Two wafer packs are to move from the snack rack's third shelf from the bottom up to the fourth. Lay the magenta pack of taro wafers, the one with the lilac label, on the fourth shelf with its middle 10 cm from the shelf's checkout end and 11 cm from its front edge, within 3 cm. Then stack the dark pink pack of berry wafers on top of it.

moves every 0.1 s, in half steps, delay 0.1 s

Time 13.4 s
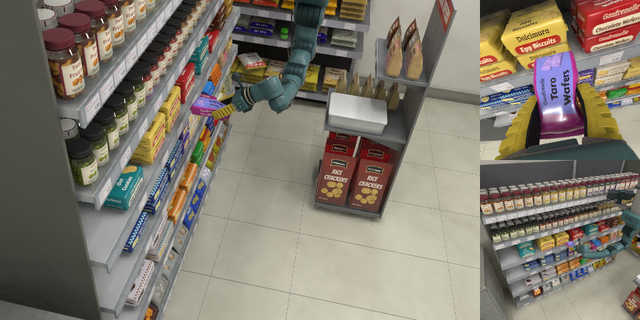C540 R494759621420558516520500598054e569749675

B500561500
B500564500
B500567500
B500569500
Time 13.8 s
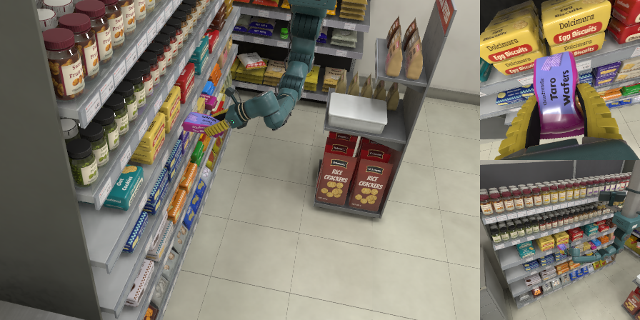C540 R489759595420558516520500598054e564749649

B500571500
B500572500
B500573500
B500573500
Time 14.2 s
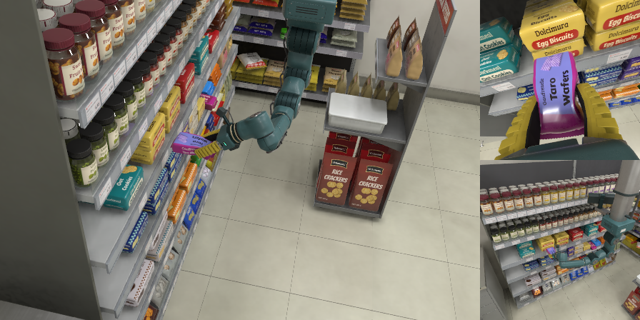C540 R483759565420558516520500598054e557749619

B500572500
B500570500
B500568500
B500565500
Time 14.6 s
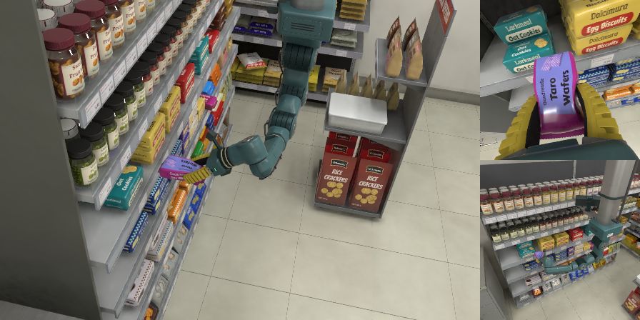C540 R476759534420558516520500598054e551749588

B500562500
B500558500
B500554500
B500550500
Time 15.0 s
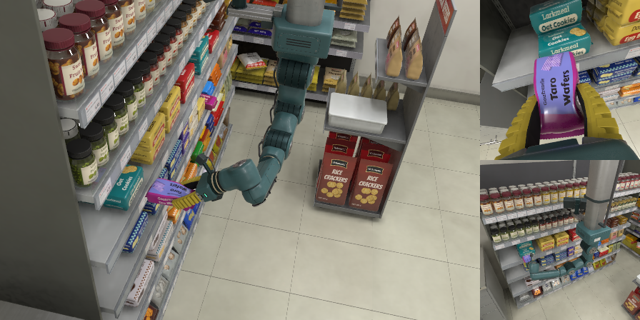C540 R471759507420558516520500598054e546749561

B500545500
B500539500
B500533500
B500527500
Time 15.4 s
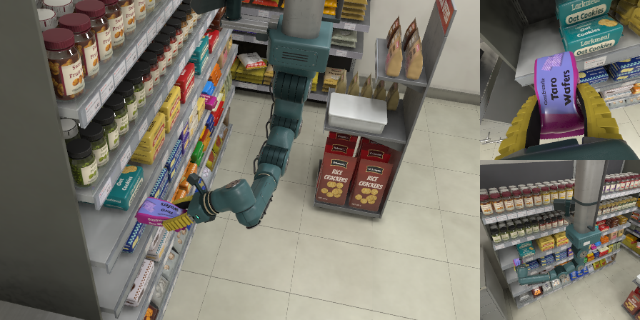C540 R467759487420558516520500598054e542749541

B500520500
B500514500
B500507500
hold
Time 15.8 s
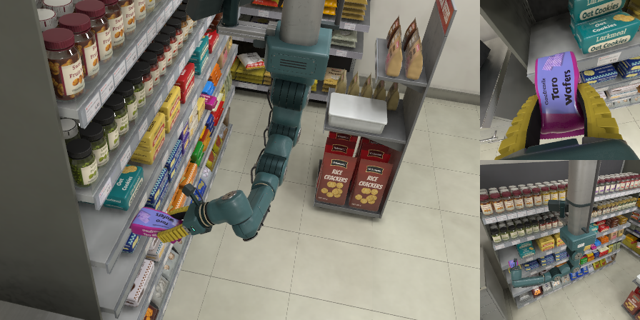C540 R465759478420558516520500598054e540749532

hold
hold
hold
R487502500
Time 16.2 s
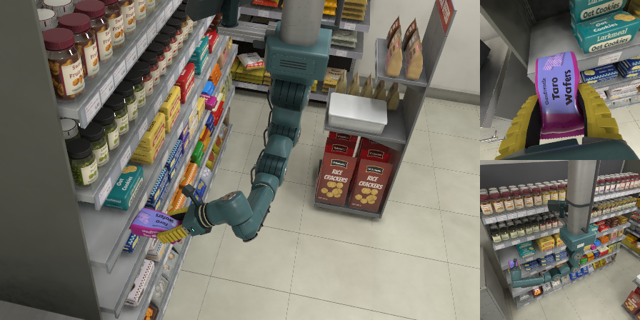C540 R465759478420558516520500598054e540749532

R470504504
R444508504500498500500
R425512507
R411514511500498500500
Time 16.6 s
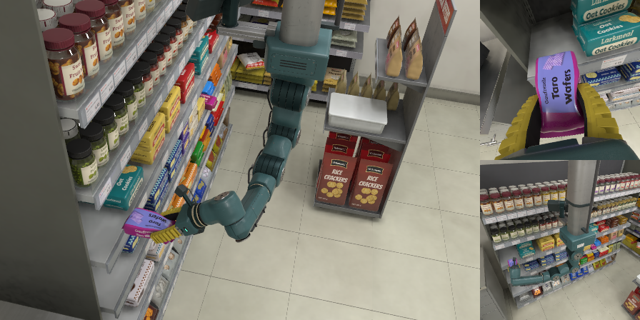C540 R459760478420558516519500598054e537749531

R403514514
R402516515
R403514517
R407512519
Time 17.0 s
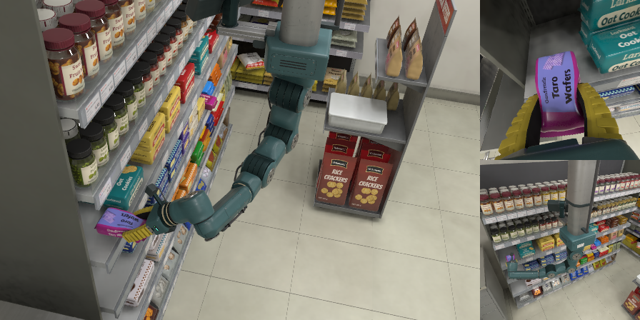C540 R438764481421559516519500598054e528747529

R413512517
R420512516
R429512514
R444512510
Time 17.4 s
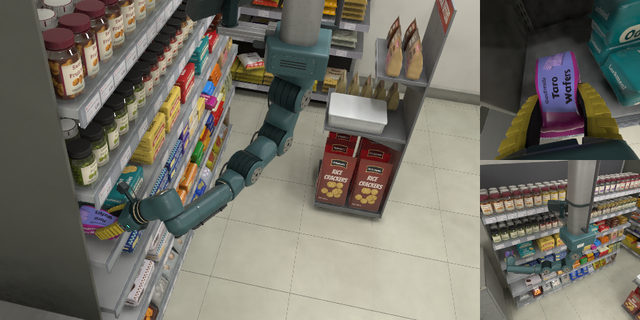C540 R419767485421559516519500598054e518743526

R461514506
R480518504
R491518502500498500500
R497514500
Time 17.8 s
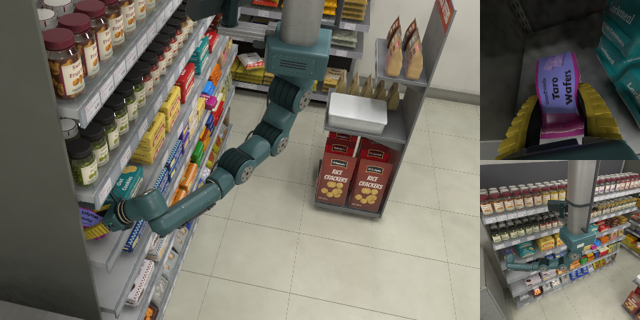C540 R410770487420559515519500598054e512741525

R499508498
R500504500
hold
hold
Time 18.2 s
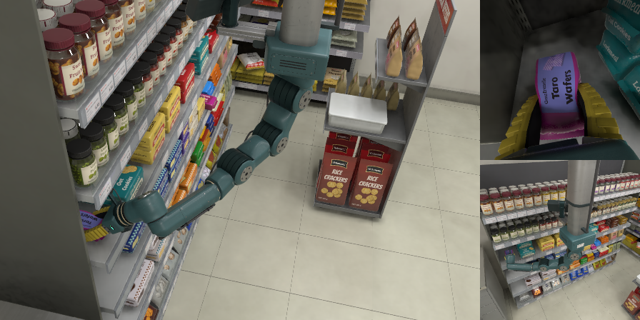C540 R410772487420559515518500598054e512741526

R500502500500500500537
hold
hold
hold
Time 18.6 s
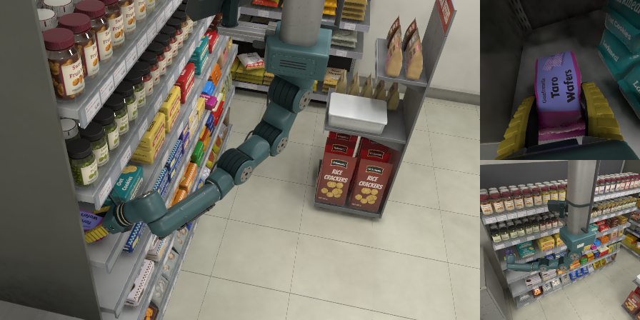C540 R410772487420559515518500598067e512741526

hold
hold
R504496499
R516492497
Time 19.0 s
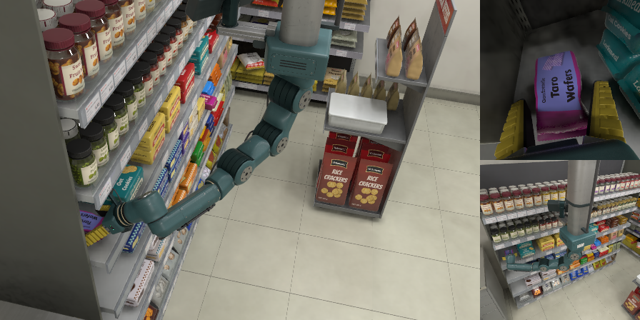C540 R410772487420559515518500598092e512741526

R533486493
R552480491
R570478487
R587484483500502500500
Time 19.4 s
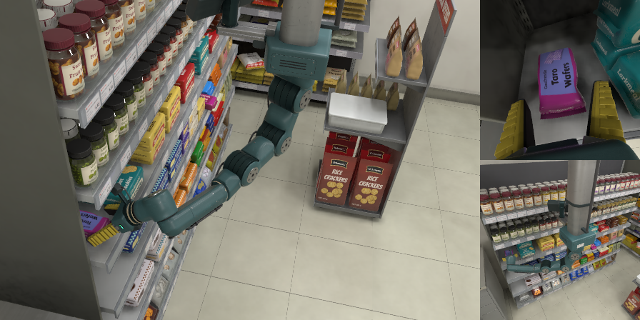C540 R418769485420559514518500598092e517744527

R597492483
R600498486501504502500
R588508506501504502492
R568524533500502503500
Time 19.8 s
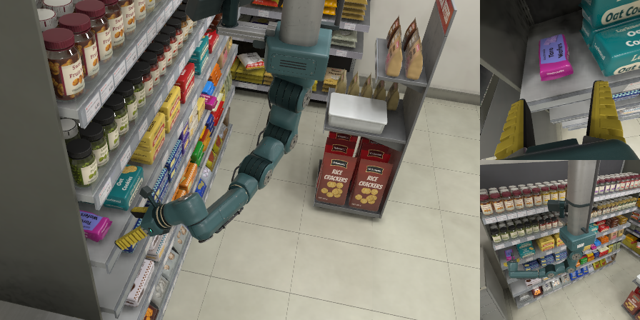C540 R437767482420558515519500598092e528749530

R545540562501502504481
R527552581502502506500
R519556590502502506485
R517558594503500507500
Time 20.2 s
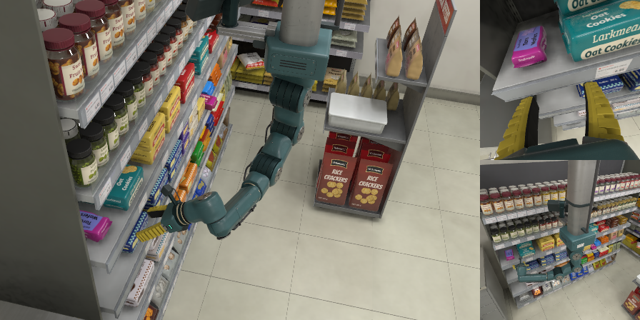C540 R448776496418555516519501598071e537758543

R517558594502500509484
R517558594501502507500
R519556593501502507483
R519556593503500507500
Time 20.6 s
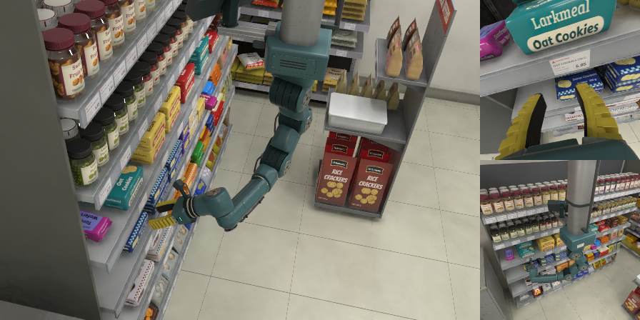C540 R452789516415551516520501598049e546765561

R519558593503500507483
R516558593502500509500
R518556591501500507485
R519554587502502506500
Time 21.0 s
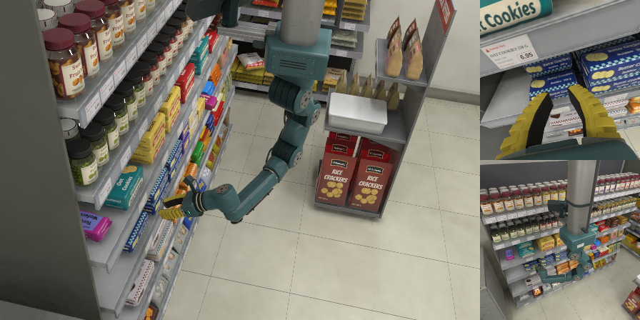C540 R456801537413546517519500598027e558767576

R515544573502502506492
R509530549501500504500
R506518526
R503506510500500503500
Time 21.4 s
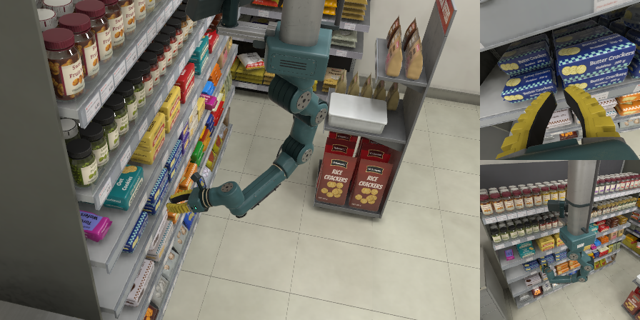C540 R460809551411543518520500598016e567767583

hold
hold
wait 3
R497500500
hold
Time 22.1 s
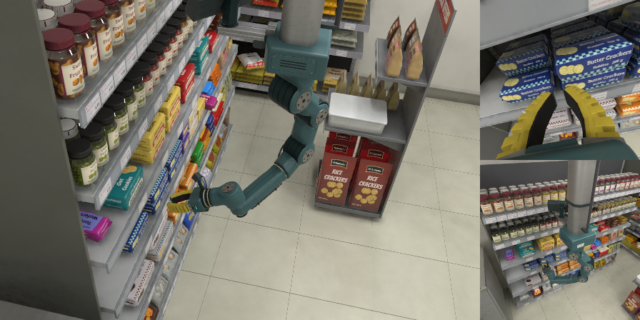C540 R460810551411542518520501598016e568767583

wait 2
B500499500
B500495500
B500489500
B500482500
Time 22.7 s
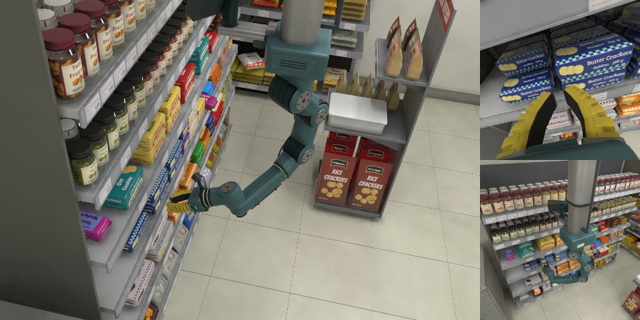C540 R460810552411542518520501598016e568767583

B500476500
B500470500
B500464500
B500459500
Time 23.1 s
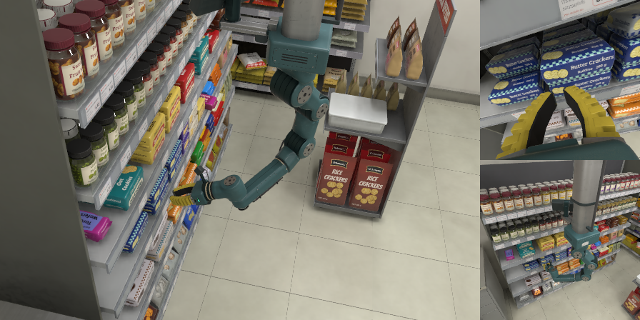C540 R462810561411542518520501598016e570767593

B500454500
B500450499
B500446499
B500441500
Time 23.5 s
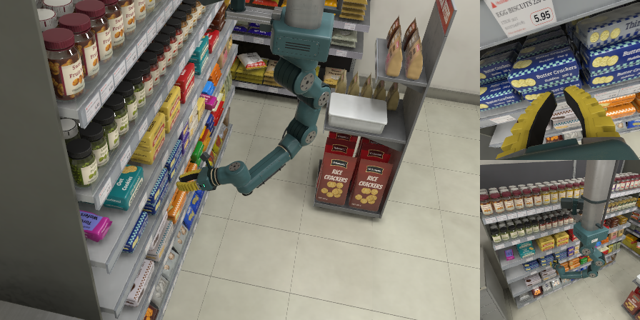C540 R465810581411542518520501598016e574767612

B500438500
B500435500
B500432500
B500430500
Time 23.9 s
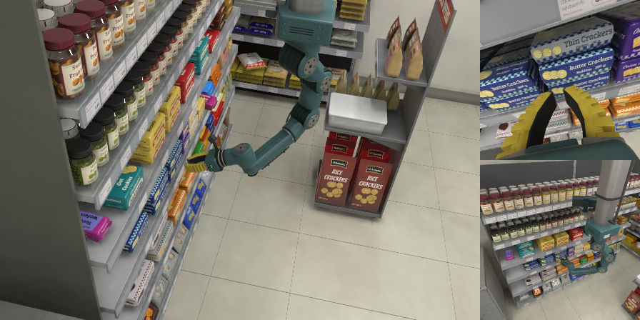C540 R471810607411542518520501598016e579767639

B500429499
B500428499
B500427500
B501427500
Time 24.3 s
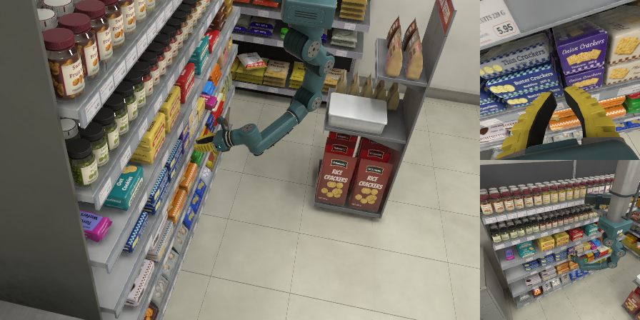C540 R476810634411542518520501598016e586767669

B501427500
B500428499
B500430499
B500432500
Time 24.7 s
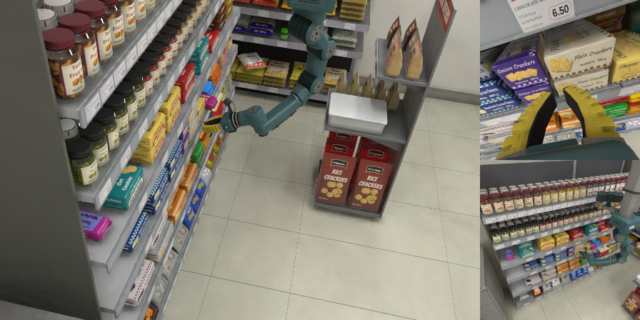C540 R482810666411542518520501598016e592767701

B500435500
B500438500
B501441500
B501445500
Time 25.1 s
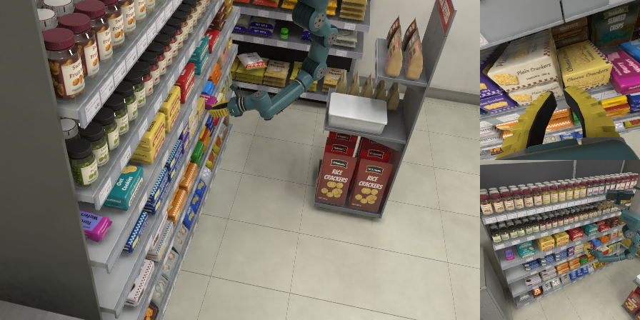C540 R488810695411542518520500598016e598767729

B500449499
B500454499
B500459500
B500465500
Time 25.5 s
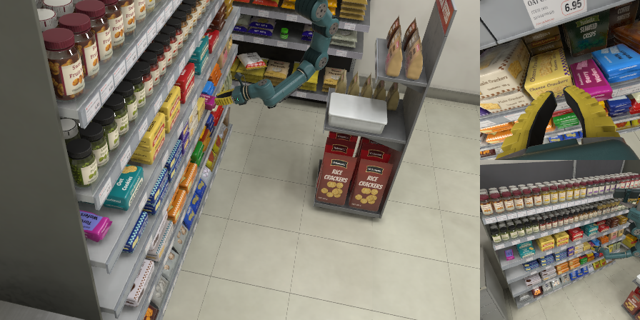C540 R493810720411542518520501598016e602767751

B500470500
B500476500
B500481500
B500487500
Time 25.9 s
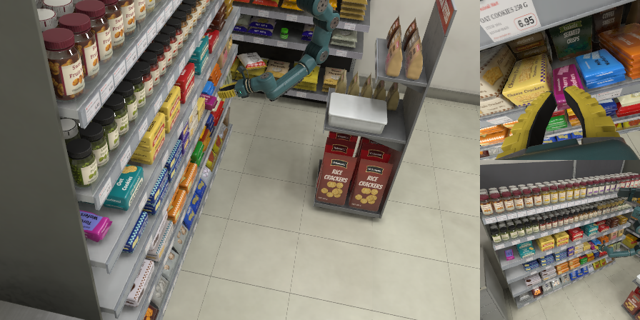C540 R496810734411542518520501598016e605767764

hold
hold
hold
hold
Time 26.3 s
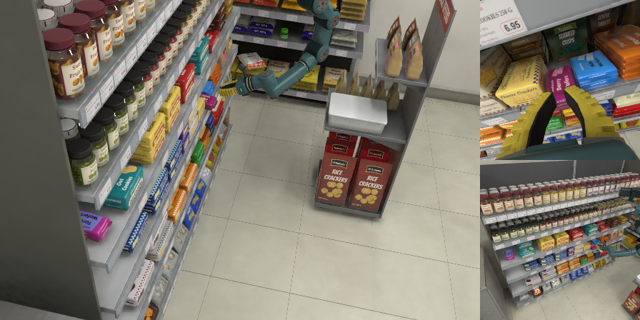C540 R497810737411542518520501598016e606767768

hold
hold
R486504501501500502500
R468512505501500504500
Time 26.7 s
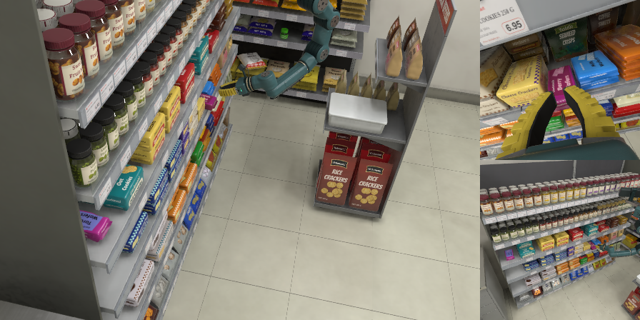C540 R497810736411542518520501598016e606767767

R442520508502500509500
R425526512503498510500
R416528514502498509500
R419528514
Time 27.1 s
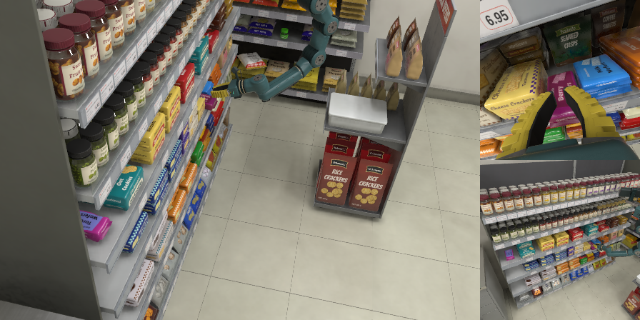C540 R485814738409537519520500598016e600771760

R438528512500500503500
R461526509500500500500
R488524504499500496500
R507518499498500491500
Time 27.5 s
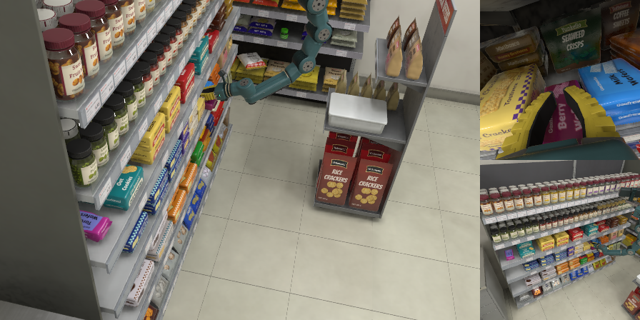C540 R471820741408534519520500598016e589775754

R522512495497500487500
R532504495496500483503
R530494496498500481500
R526488494498500481514
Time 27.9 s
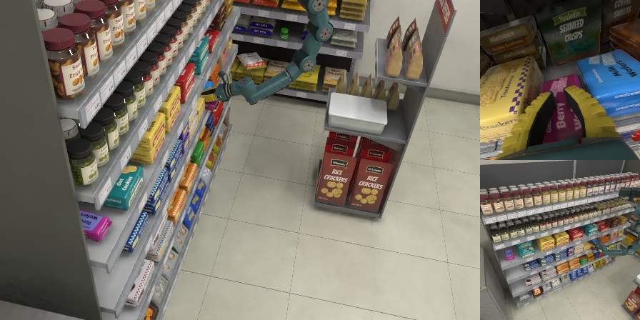C540 R475822741411542518520500598020e591773754

R525484493496500483500
R531484493496500483529
R533492493498500481500
R528498493496500483538
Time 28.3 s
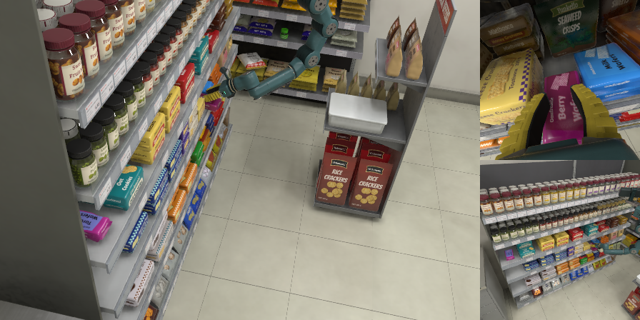C540 R481819739418554516520500598044e594769757

R519500495497500487500
R512502498498500491521
R507502499499500493500
hold
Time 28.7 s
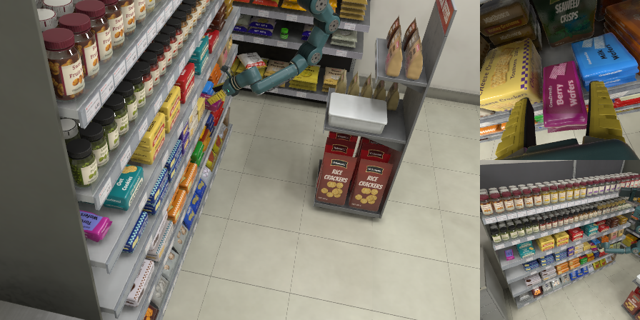C540 R486819738424563515519500598090e596766758

hold
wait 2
R502500499
hold
hold
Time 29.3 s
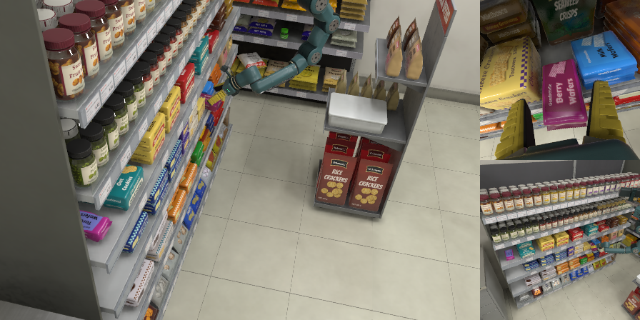C540 R486819738425564515519500598091e596766758

hold
R498506501e496496498
R496514501e493498495
R493526501500502500500e489506493
R492534499e487510490
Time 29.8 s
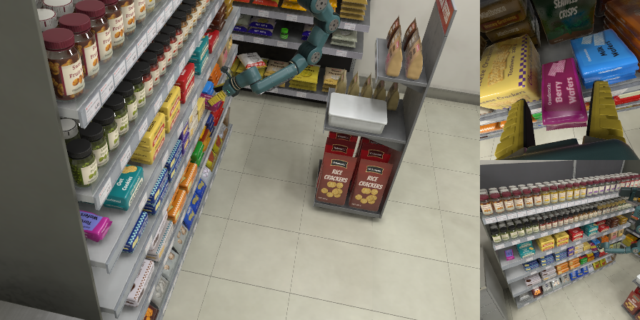C540 R486820738425564515520500598091e595766758

R492536499
R494532499
R498524501
R498514501
